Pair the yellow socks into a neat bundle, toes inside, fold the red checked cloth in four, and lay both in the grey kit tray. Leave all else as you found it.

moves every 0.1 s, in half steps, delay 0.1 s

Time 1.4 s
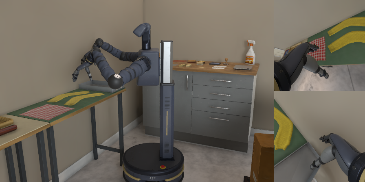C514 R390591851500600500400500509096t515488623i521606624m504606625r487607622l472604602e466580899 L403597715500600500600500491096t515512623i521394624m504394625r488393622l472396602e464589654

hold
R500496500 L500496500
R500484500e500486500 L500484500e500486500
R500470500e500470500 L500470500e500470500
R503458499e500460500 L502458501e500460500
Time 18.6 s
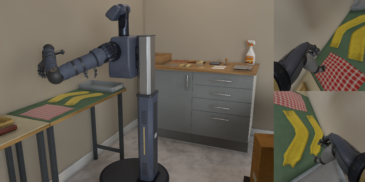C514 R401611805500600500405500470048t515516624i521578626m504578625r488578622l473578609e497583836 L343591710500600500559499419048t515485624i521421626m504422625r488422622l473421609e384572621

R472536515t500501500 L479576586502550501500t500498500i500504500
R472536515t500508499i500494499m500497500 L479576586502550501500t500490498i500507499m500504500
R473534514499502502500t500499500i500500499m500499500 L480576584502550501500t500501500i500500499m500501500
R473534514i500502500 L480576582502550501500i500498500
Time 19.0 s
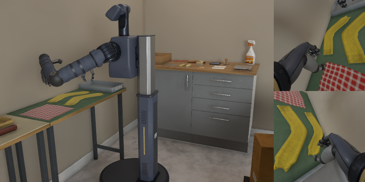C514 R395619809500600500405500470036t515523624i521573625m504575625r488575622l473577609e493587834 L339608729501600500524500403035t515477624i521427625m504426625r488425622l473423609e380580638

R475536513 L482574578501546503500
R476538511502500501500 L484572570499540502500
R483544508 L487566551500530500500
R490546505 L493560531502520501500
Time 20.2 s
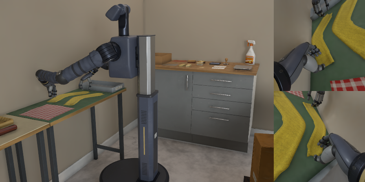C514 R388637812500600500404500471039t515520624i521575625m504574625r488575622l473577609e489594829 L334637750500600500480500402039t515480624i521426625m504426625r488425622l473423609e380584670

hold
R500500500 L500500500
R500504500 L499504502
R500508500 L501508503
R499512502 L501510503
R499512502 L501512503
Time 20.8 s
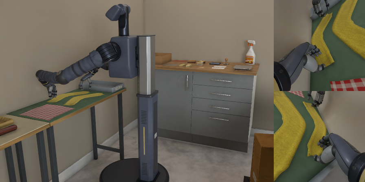C514 R388638812500600500404500471039t515520624i521575625m504574625r488575622l473577609e489594829 L334638751500600500481500402039t515480624i521426625m504426625r488425622l473423609e380584671

R500510500 L501510503
R500510500 L500510500499502502500
R500510500 L500510500
R500510500 L500510500500500500500
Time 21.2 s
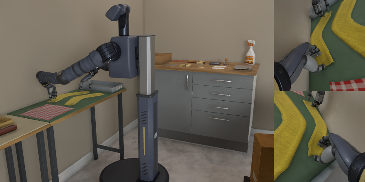C514 R387641813500600500404500471039t515520624i521575625m504574625r488575622l473577609e489595828 L334641751500600500480500402039t515480624i521426625m504426625r488425622l473423609e381585673

R500510500 L500510500
R501510498 L500510500
R501510498 L500510500
R500512500 L501510498
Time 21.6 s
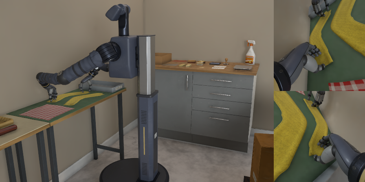C514 R387643812500600500404500471039t515520624i521575625m504574625r488575622l473577609e489596828 L334643751500600500480500402039t515480624i521426625m504426625r488425622l473423609e381585673

R500512500 L501510498
R500514500499500497500 L501514498t500501500
R500518500 L500518500m500499500
R500502500501500498500m500501501 L497502501
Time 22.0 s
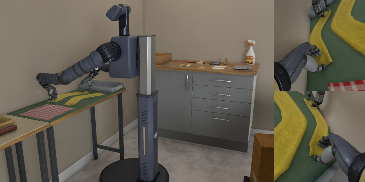C514 R387644812499600500404499471038t515520624i521574625m504573625r488575622l473577609e489596827 L334643751499600501480500402039t515480624i521426625m504426625r488425622l473423609e381585674

Rm500502501 L498502499
hold
R502502501 L501502498t500500501
Rm500502501
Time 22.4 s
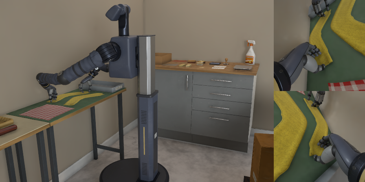C514 R387643812499600500404499471039t515520624i521574625m504574625r488575622l473577609e489596827 L334643751500600500480500402040t515481624i521426625m504426625r488425622l473423609e381585674

hold
Li500500501m500500501
R500506500499498497500 L501506498
L500508500t500501500
L500510500
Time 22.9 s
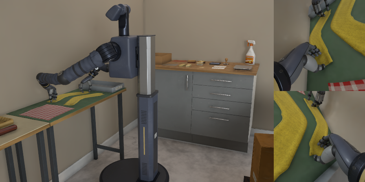C514 R387643812499600500404500471039t515520624i521575625m504574625r488575622l473577609e489596827 L334643751500600500480500402039t515480625i521426626m504426626r488425622l473423609e381585674

R500508500
Rm500502501
Rt500504500i500495500m500496500r500495500l500494500 Lt500494500i500507500m500505500r500505500l500506500
R497508498m500495500 L501512503
R495508497i500495500r500495500l500494500 L501512506t500494499i500508499m500506499r500505500l500506500
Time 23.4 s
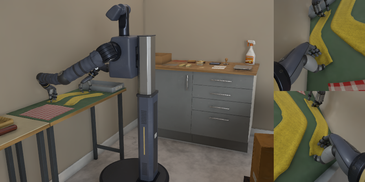C514 R387643812499600500404499470038t515521624i521574625m504573625r488574622l472576609e489596827 L334643751500600500480500402038t515480625i521427626m504427626r488426622l472424609e381585674

R494508499t500503500i500495500m500496500r500495500l500495500 L501510506t500494499i500508499m500506499r500505500l500505500
R494508499t500503500i500496500m500496500r500495500l500495500 L501510506t500495500i500507500m500505500r500505500l500505500
R494508499i500496500m500496500r500495500l500495500 L500510504m500504500r500505500l500505500
R494508499t500503500i500496500m500496500r500495500l500495500 L500510504t500496500i500506500m500504500r500505500l500505500
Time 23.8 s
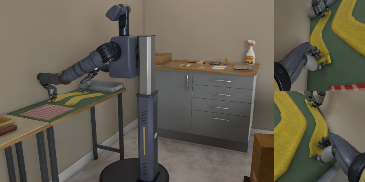C514 R386643812499600500404499470027t515525624i521567625m504567625r488567622l472568609e487597827 L334643753500600501480500402022t515473624i521436626m504435625r488433622l472432609e382585675

R494508499t500503500i500496500r500495500l500495500 L501510506t500495500i500507500m500504501r500505500l500505500
R492510497t500504501i500497501m500497501r500495500l500495500 L501510506t500495500i500507500m500504501r500505500l500505500
R492510497t500504500i500497500m500497501r500495500l500496500 L500510504t500495500i500507499m500505500r500505500l500505500
R494510499t500505500i500497501m500497501r500494500l500496500 L500510504t500494500i500508499m500505500r500505500l500505500
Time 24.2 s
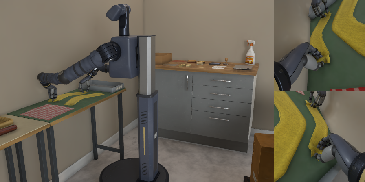C514 R384644811499600500404499470018t515528624i521561625m504562624r488561622l472562609e486597826 L335643754500600501480500402012t515469625i521443626m504441626r488439622l472439609e382585677

R492510497t500507499i500496500m500496500r500494500l500495500 L501510506t501494500m500505500r500505500l500505500
R494510499i501497501m500496501r500494500l500495500 L501510506t501493500i500506499m500505500r500505500l500505500
Rt500505500i501496501m500496501r500494500l501495500 Lt501497499m500505500r500506500l500505500
Rt499504500i500497501m500496501r500494500l501495500 Lm500505500r500506500l500505500
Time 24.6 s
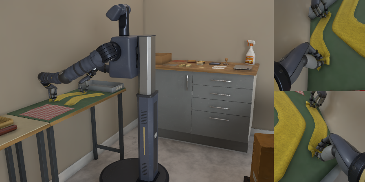C514 R383643811500600500404500470007t516533624i521555625m504556625r488554622l472556609e484598826 L335643756500600500480500402003t514466626i521450626m504447626r488446622l472445609e382584678

Rt499504500i500495500m500496500r500495499l500495500 Li500503499m500506500r500506500l501505500
Rt499505500i500494499m500495500l500496500 Lt502488497i500504499m500501499
Rt500506500m500495500 Lt502480494i499507497m500501498
Rt500507500m500497500 Lt503473491i499510496m500502497
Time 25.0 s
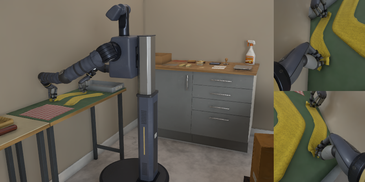C514 R383643811499600500405499470000t515536625i521550626m504551625r487547621l472550609e484598826 L335643756499600500480500402000t514466625i521451625m504452626r487453622l473451609e382584678

Rt501509497i499496498m500498499 Li499510496
R501512503t502517494i499492497m500496498 Lm500504498
Rt503524490i499488495m500493497 Li497511495m501505498
Rt503524491
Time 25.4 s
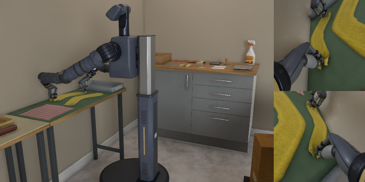C514 R383643811500600500405500470000t515539625i521546624m504549625r487547621l472549609e484598826 L335643756499600500480500402000t514462625i523451625m503450625r488453622l473451609e382584678

Rt503522491
Ri495493497m501496498
hold
R500506500 L498508499
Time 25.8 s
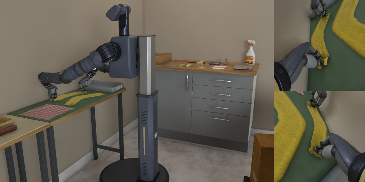C514 R383644811500600500405500470000t513546623i523545624m503547624r487547621l472549609e484598826 L335643756500600500480500402000t513462624i519449626m504449625r488453622l473451609e382584678

R503498499i498491496 L501500498
R507486497 L505486496
R513464494 L512466491
R522448488 L523448486
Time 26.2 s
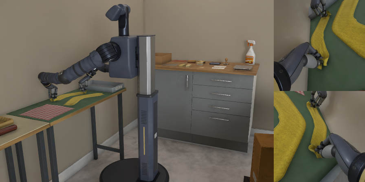C514 R383642811500600500405500470000t513547622i522545624m503547625r487547621l472549609e485597826 L335642755500600500480500402000t513462624i519449626m504449625r488453622l473451609e382585676

R533446481500498500500 L540448478500498500500
R546456475500496500500 L556458471500494500500
R558470468500494500500 L573474463500492500500
R564486465498492499500t502497501i499504501m501502500r500504500l500504500 L585486459501492498500
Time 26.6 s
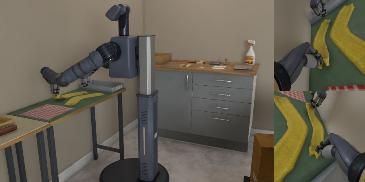C514 R392631806500600500405500468000t513547622i522545624m503547625r487547621l472549609e493592831 L345631750499600500483500401000t513462624i519449626m504449625r488453622l473451609e382589658

R567498464498492499500 L587498458501492498500
R563510466500492500500t502500500i498502500 L580508463501494498500e522516431
R555526468t502500500i500501500 L566524466e522514445
R547536473t501497501i501503501m499501500 L553534472498498499500
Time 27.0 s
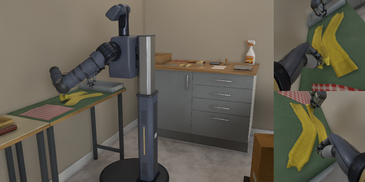C514 R405631799500600500407500464000t512546622i521547625m504550625r487551621l472553609e502589832 L362631742499600500488500401000t513462624i519449626m504449625r488453622l473451609e386593645

R540538478 L543538477
R533536481t501496500i501503501m499501500 L533536481
R523528486i501503501 L523528486
R512518491t500497500m500501501 L512516491
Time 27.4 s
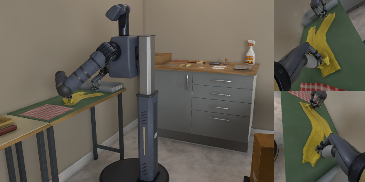C514 R414638793500600500407500463000t512546622i522548625m503550625r487551621l472553609e510588831 L371639736500600500489499401000t513462624i519449626m504449625r488453622l473451609e391596638

R505508496i501503501 L504508498
R501502498
Rt500498500i501503501m500501500
hold
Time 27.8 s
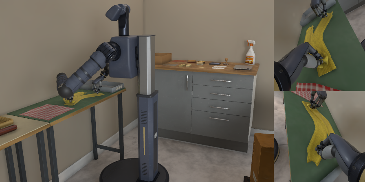C514 R415641792500600500407500463000t512545621i523549625m503551626r487551621l472553609e512589831 L373641735500600500489499401000t513462624i519449626m504449625r488453622l473451609e392597636

hold
R494492501t500496501i501503501m499502500r500502501l500502501
R488482504t500486503i502513503m499512502r500511501l497511502
R475472510500496500500t500475502i500522502m500520501r500521501l499522501
R463466514500490500500t501475501i499519499m500522500r500523500
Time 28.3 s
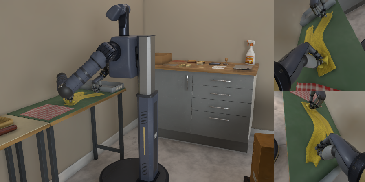C514 R414638793500600500407500463008t512536623i525559628m502559627r487558622l471560611e509588831 L373641735500600499489499401000t513462624i519449626m504449625r488453622l473451609e392597636

R446468518500480500500t501484500i499512498m501515498r500515499l501512499
R434476523500468500500t501493500i498510497m501507499r500507499l502508498
R425486526500458500500m501502499
R419494527500454500500t501500500i499504499r500501500
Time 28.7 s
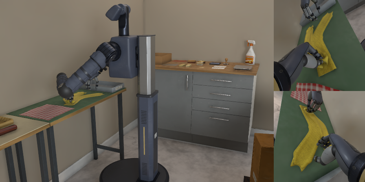C514 R403632797500600500414500449045t513516624i523574627m503578626r487577622l472577610e499589832 L373641735500600499489499401000t513462624i519449626m504449625r488453622l473451609e392597636

R423498525500456500500i499500499l500501500
R432502522500462500500m501500500
R446508518499474502500t501501501
R460514515501484503500
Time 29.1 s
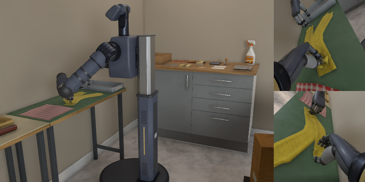C514 R387632802501600500435500424047t514516624i521577625m503578626r487577622l472580609e478591829 L373641735500600499489499401000t513462624i519449626m504449625r488453622l473451609e392597636

R472518511
R480520506
R487514506
R493506503
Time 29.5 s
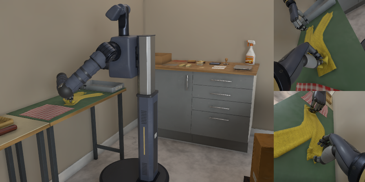C514 R380636805500600500440500420046t515516625i521577625m504578626r487577622l472580609e470592826 L373641735500600499489499401000t513462624i519449626m504449625r488453622l473451609e392597636

R496502502
hold
hold
hold
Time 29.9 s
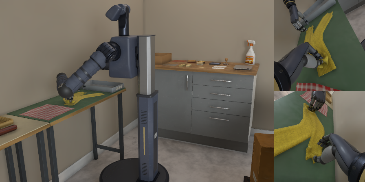C514 R378636805500600500440500420046t515516625i521577625m504578626r487577622l472580609e469592826 L373641735500600499489499401000t513462624i519449626m504449625r488453622l473451609e392597636

R503510499
R503526499
R502534501
R500532500
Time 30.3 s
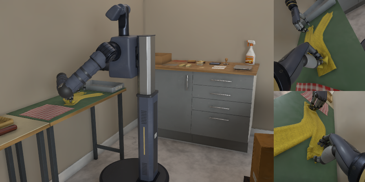C514 R379640805500600500440500420046t515516625i521577625m504578626r487577622l472580609e469593825 L373641735500600499489499401000t513462624i519449626m504449625r488453622l473451609e392597636

R501526498
R501522498
R502518501499500497500
R502516501
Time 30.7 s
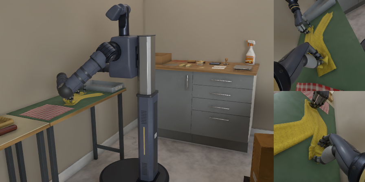C514 R379643805499600500440499420045t514516625i521576625m504577625r487577622l472580609e469594824 L373641735500600500489500401000t513462624i519449626m504449625r488453622l473451609e392597636

R502514501t501500500
R503512502
R503510502i500502501m500502501
hold
R503510499t500505500i500496500m500496501r500495500l500494500
R499510497i500494500
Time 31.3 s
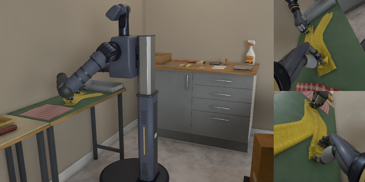C514 R379643805499600499440499420045t515516625i521576626m504577625r487577622l472580609e469594824 L373641735500600500489500401000t513462624i519449626m504449625r488453622l473451609e392597636

R498510496t500505500m500495500r500495500l500495500
R499510497t500505500i500495500m500495500r500495500l500495500 L500500500
R499510497i500494500m500495500r500495500l500495500
R499510497t500505500m500496500r500495500l500495500
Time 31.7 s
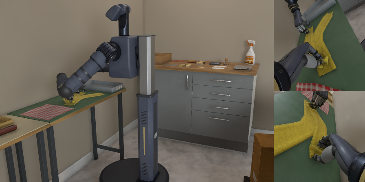C514 R378643804500600499440499420034t515522625i521571626m504571625r487571622l472573609e468595823 L373641735500600500489500401000t513462624i519449626m504449625r488453622l473451609e392597636

R499510497t500505500i500494500m500496501r500495500l500495500
R498510496t500505500i500494500m500496501r500495500l500495500
R498510496t500506500i500494500m500495500r500495500l500495500
R499510497t500505500i500494500m500495500r500495500l500495500
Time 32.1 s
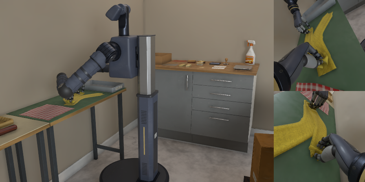C514 R377643803500600499440499420023t515527625i521565626m504565625r487565622l472566609e467595823 L373641735500600500489500401000t513462624i519449626m504449625r488453622l473451609e392597636

R499510497t500505500i500494500m500495500r500495500l501495500
R499508497t500506499i500494499m500495500r500495500l501495500
R499508497t500506499i500493499m500495500r500495500l500495500
R499508497t500505500i500494500m500495500r500495500l500495500
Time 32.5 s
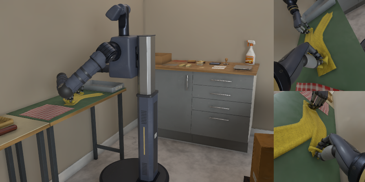C514 R376643802500600499440499420010t515533625i521558626m504559625r487558622l473560609e466595822 L373641735500600500489500401000t513462624i519449626m504449625r488453622l473451609e392597636

R498508499m500496500r500495500l500495500
Rt500504500i500495500m500496500r500495500l500495500
Rt500506499i500494499m500496500r500494500l500495500
Rt500507499i500494498m500495500r500495500l500495500
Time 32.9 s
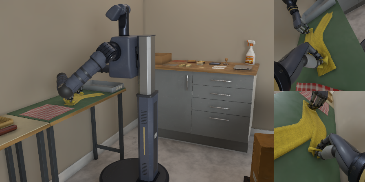C514 R375643801500600499440499420002t515536625i521553626m504554625r487552622l472553609e466595822 L373641735500600500489500401000t513462624i519449626m504449625r488453622l473451609e392597636

Rt500503499i500497499m500495500
R503510502m500495500
Rt501512497i499494498m500498499
Rt501520494i499490497m500497498
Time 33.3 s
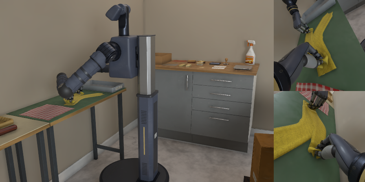C514 R375643801500600499440499420000t515535625i521551626m504550626r487547622l472549609e466595822 L373641735500600500489500401000t513461624i519449626m504449625r488453622l473451609e392597636

Rt502526490i498487495m501496497
R503510502501500498500t502525490
Rt502525490m501494497
Ri500486494
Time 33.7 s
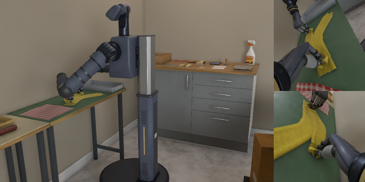C514 R376643801500600500440500420000t514537625i520551626m504551625r487547622l472549609e466595822 L373641735500600500489500401000t513462624i519449626m504449625r488453622l473451609e392597636

hold
hold
Ri497487495
hold
